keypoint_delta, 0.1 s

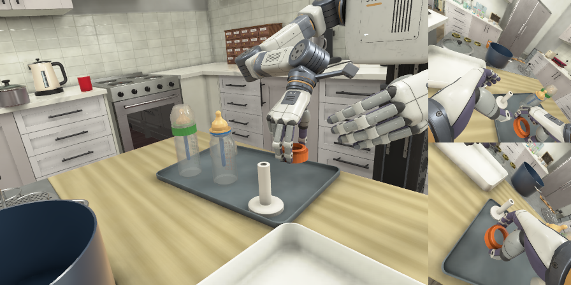R 156 256 606, 0 100 0, -68 -1 -74, 57, tips 15 10 125, 24 82 125, 6 82 125, -10 41 59, -21 40 53. L 210 135 456, -65 44 62, 68 0 73, 84, tips 15 3 124, 21 -96 125, 4 -96 125, -12 -97 122, -28 -98 106. Camera 337, -4 33 94, 99 10 0

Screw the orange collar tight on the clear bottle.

R489471502489501490512501509t501521497i499490499m500489498r500501498l500500499 L489501527484500493495500484t500500500i500499500m500500500r500500500l500500500
